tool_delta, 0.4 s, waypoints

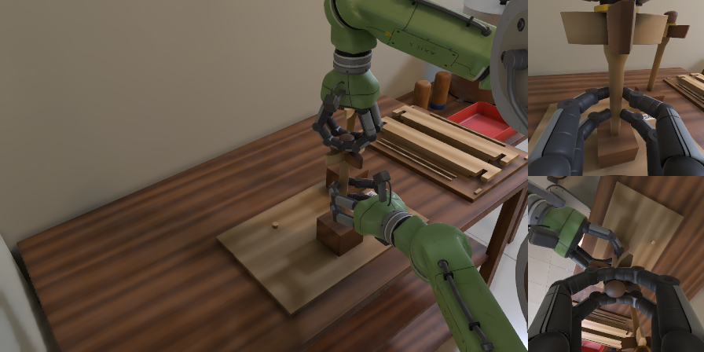R 128 435 676, 0 100 0, -87 0 49, 0, tips 19 -6 129, 18 4 129, -18 5 129, -18 -6 129. L 131 540 673, -41 22 89, 91 0 42, 10, tips 18 12 145, 18 -13 146, -18 -13 145, -18 13 145. Base. Camera 1466, -3 59 81, 100 5 0

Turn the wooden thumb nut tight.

R499500499500500600500t500513491i500480485m500479485r500520486 L500500500500501500490t500476486i500534479m500532482r500470483 B500500500
